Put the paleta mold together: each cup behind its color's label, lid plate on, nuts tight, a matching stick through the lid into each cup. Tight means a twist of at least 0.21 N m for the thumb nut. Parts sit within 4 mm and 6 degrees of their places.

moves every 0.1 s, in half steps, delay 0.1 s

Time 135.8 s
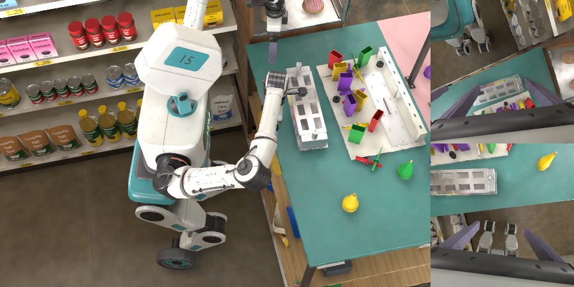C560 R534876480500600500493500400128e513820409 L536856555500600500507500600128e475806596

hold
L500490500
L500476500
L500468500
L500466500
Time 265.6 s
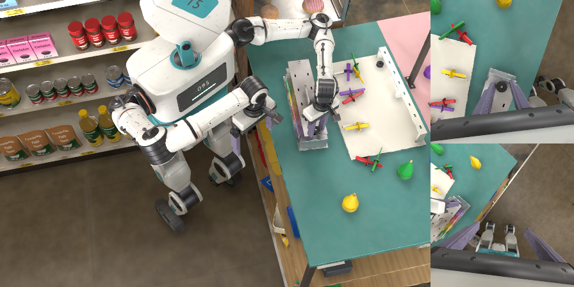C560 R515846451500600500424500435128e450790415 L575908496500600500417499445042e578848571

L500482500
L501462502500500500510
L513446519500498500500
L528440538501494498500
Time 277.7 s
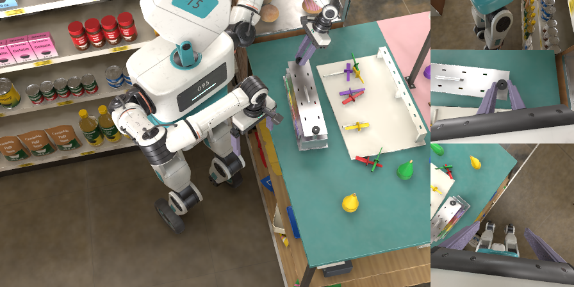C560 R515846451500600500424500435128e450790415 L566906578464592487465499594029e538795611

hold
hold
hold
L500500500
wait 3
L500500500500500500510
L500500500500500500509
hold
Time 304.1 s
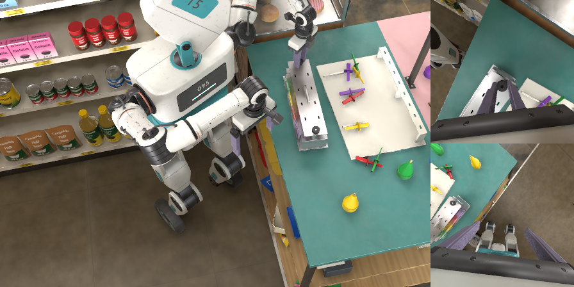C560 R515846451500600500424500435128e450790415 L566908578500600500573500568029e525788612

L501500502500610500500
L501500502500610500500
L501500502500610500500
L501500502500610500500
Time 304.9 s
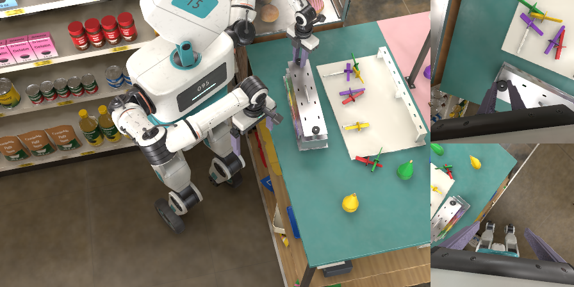C560 R515846451500600500424500435128e450790415 L566908578500600500558500419029e522793616

L503500503500610500500
L503500503501606498500
L504500501501572498500
L502500501500528500500
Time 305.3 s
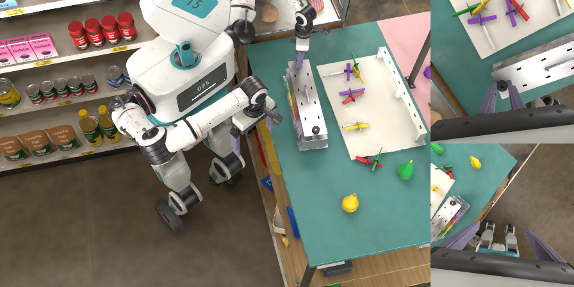C560 R515846451500600500424500435128e450790415 L566909578499600500479500402029e522795617

hold
hold
L502500501500500500510
L502500501500500500509
hold
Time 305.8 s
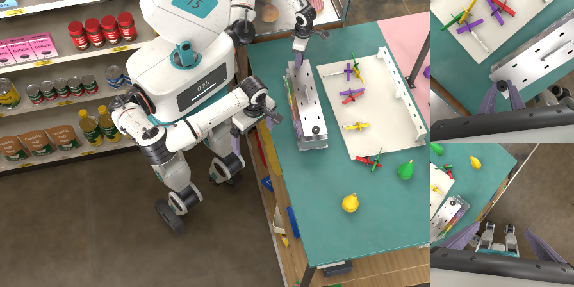C560 R515846451500600500424500435128e450790415 L566909578499600500466500406029e522795617

hold
L500500500500496500500
L500500500500460500500e497502503
L500500500500416500500
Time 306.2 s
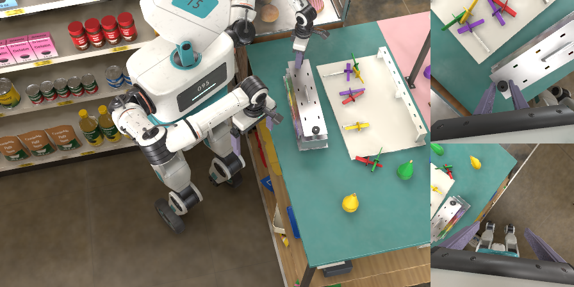C560 R515846451500600500424500435128e450790415 L566908579500600500471500404038e522795617

L500500500500394500500
L500500500500390500500
L500500500500388500500e501494496
L500500500500388500500
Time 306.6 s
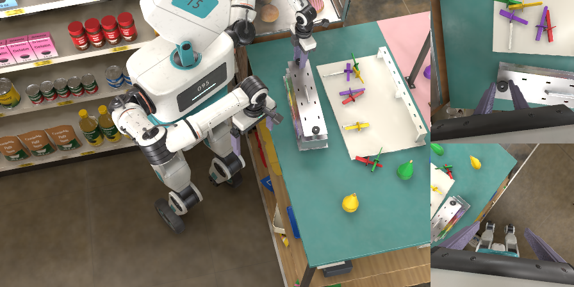C560 R515846451500600500424500435128e450790415 L566909579500600500549500413038e522793616

L500500500500388500500
L500500500500388500500
L500500500500388500500e504492495
L500500500500388500500
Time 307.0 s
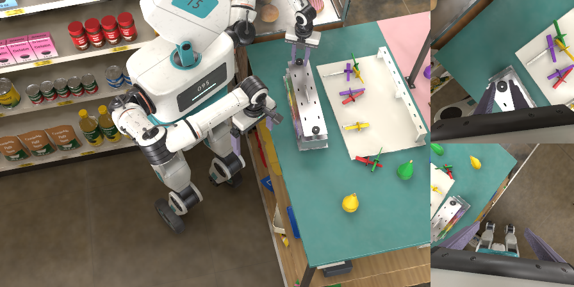C560 R515846451500600500424500435128e450790415 L566909579500600500598500480038e523791615

L500500500500388500500
L500500500500388500500
L500500500499388502500
L500500500499390502500e506492494
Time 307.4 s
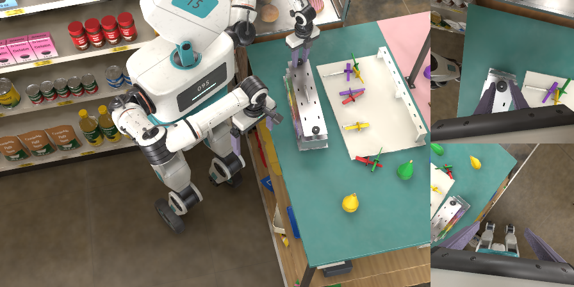C560 R515846451500600500424500435128e450790415 L566909579500600500579500561038e524789613

L500500500500390500500
L499500498500388500500
L501500498500388500500
L500500500500388500500
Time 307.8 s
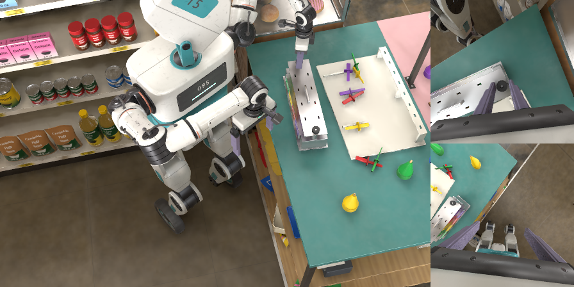C560 R515846451500600500424500435128e450790415 L566908578500600500506500600038e526786610

L499500502500388500500e508488488
L500500500500388500500
L502500499500388500500
L500500500500392500484
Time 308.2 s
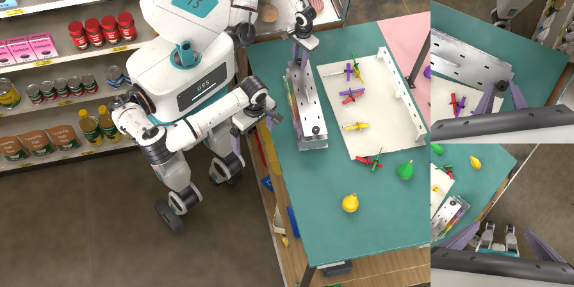C560 R515846451500600500424500435128e450790415 L566908579500600500428500570038e528783607

L500500500498428499500
L500500500498472499500
hold
hold
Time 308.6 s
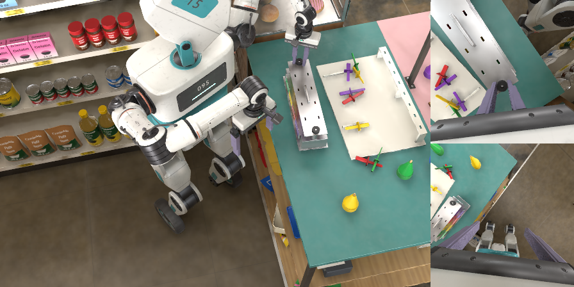C560 R515846451500600500424500435128e450790415 L566909579500600500406500533029e530780604

hold
L500500500500502500500
L500500500500534500500
L500500500500576500500
L500500500500598500500
L500500500500602500500
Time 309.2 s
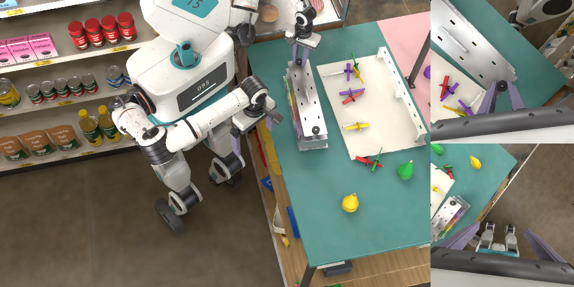C560 R515846451500600500424500435128e450790415 L566909579500600500419500558029e529782606

L500500500500602500500
L500500500500600500500
L499500502500600500500
L499500502500602500500
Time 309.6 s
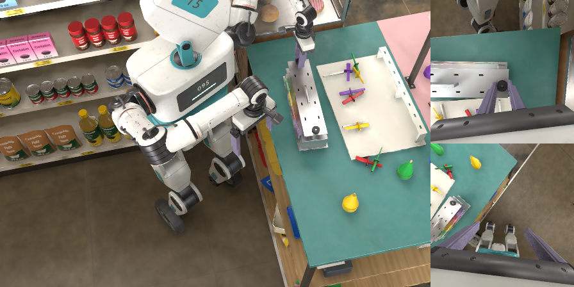C560 R515846451500600500424500435128e450790415 L566909578500600500483500599029e527785609

L499500502500602500500
L499500502500602500500
L499500502500602500500e490516514
L499500502498600499500
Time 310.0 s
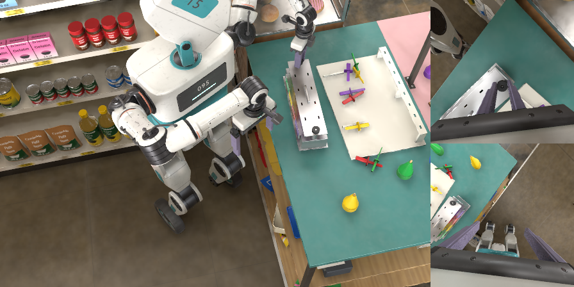C560 R515846451500600500424500435128e450790415 L566909578500600500557500582029e526788612

L501500502498584499500
L501500502500566500500
L501500502500556500500
L501500502500554500500
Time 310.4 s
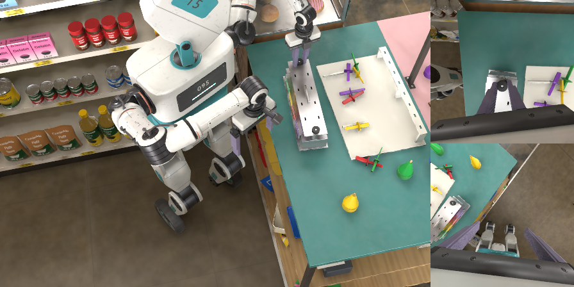C560 R515846451500600500424500435128e450790415 L566909578500600499595500531029e524790614

L501500502500554500500
L501500502500552500500
L501500502501552498500
L501500502501554498500
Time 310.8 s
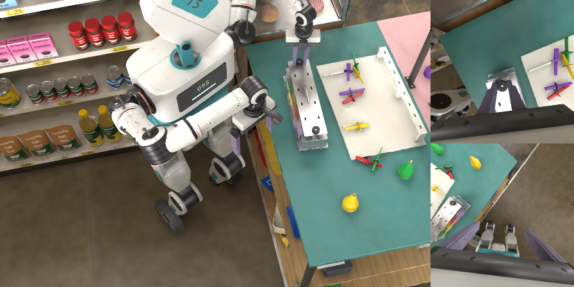C560 R515846451500600500424500435128e450790415 L566909578500600499600500490029e523791614

L501500502500554500500
L501500502501554498500
L501500502501554498500
L502500501500554500500e496508505
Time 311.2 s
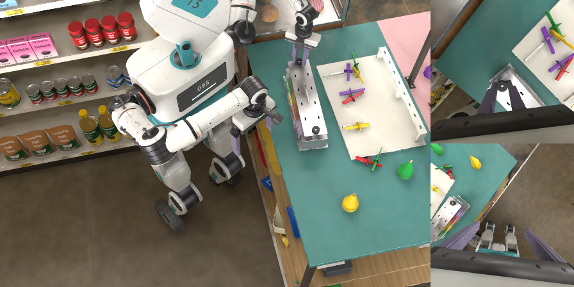C560 R515846451500600500424500435128e450790415 L566909578500600500587500451029e523792615

L500500500500554500500
L500500500500552500500
L500500500500536500500
hold
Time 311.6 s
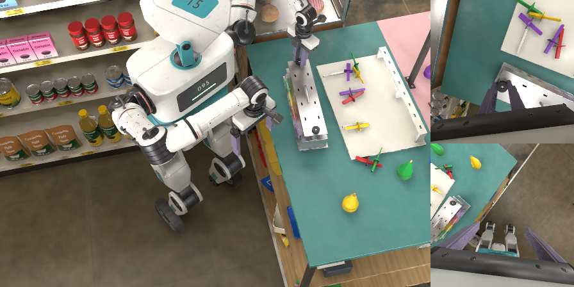C560 R515846451500600500424500435128e450790415 L567909579500600500561500421027e522793616

L498500499
hold
L498500499500504500500
L498500499500514500500
L498500499500526500500
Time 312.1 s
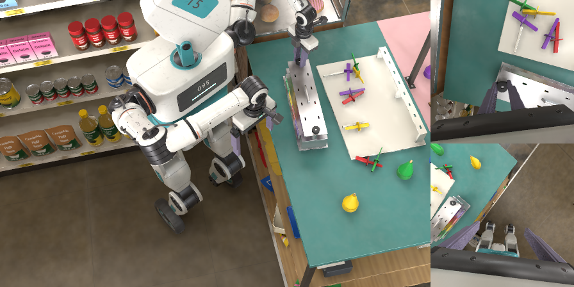C560 R515846451500600500424500435128e450790415 L567909579500600500556500417027e522793616

L498500499500532500500
L498500499500534500500
L499500502500524500500
hold
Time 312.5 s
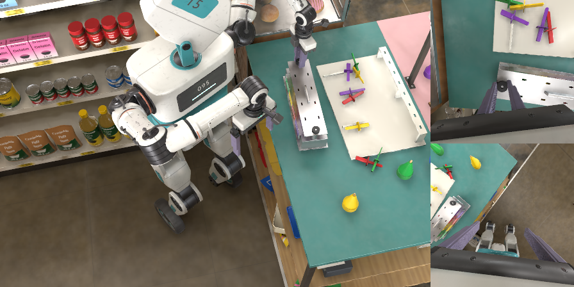C560 R515846451500600500424500435128e450790415 L566909578500600500538500407028e522793616

L499500502500504500500
hold
L499500502500502500514
hold
hold
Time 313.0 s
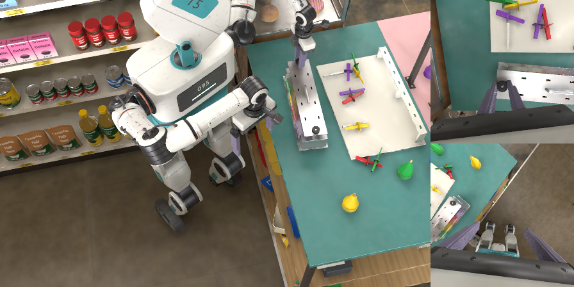C560 R515846451500600500424500435128e450790415 L566909578500600500534500406028e522793616

hold
hold
L502500499
hold
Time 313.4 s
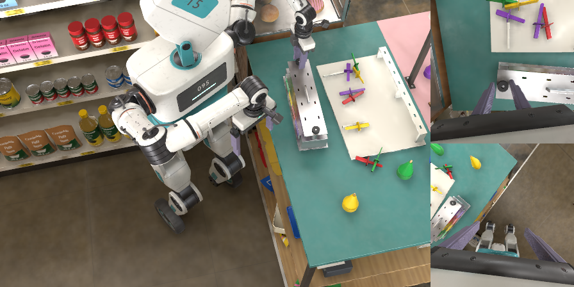C560 R515846451500600500424500435128e450790415 L566909579500600500533500406042e522793616

hold
L500484500
L504468499500500500496
L524460491501502496500
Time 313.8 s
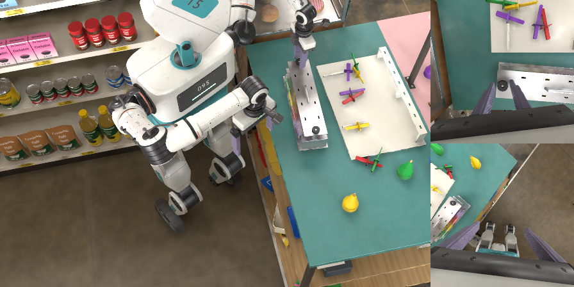C560 R515846451500600500424500435128e450790415 L567906579500600500534500406042e521793616

L552460480501504490500
L582478471502506480500e534514500
L605500463506510468500e555522498
L613512459508514461500e567526491
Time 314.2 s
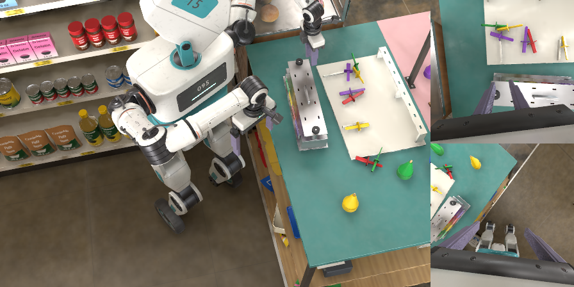C560 R515846451500600500424500435128e450790415 L580900574511599501530498405038e523793616

L610516456509514457500e571534488
L594524452512514454500e572542489
L577530448513516450500e576558484
L556542448511514457500e575568481
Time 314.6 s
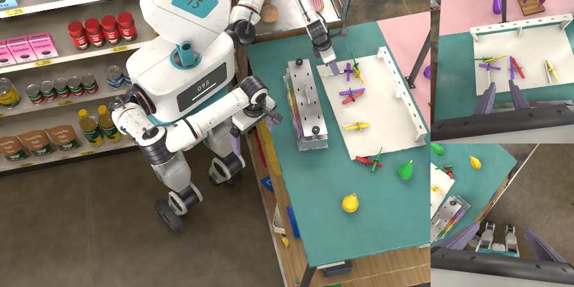C560 R515846451500600500424500435128e450790415 L603905564543590507518499402038e539801613

L536560452506508473500
L518564468502504486500
L510552486
L504532499
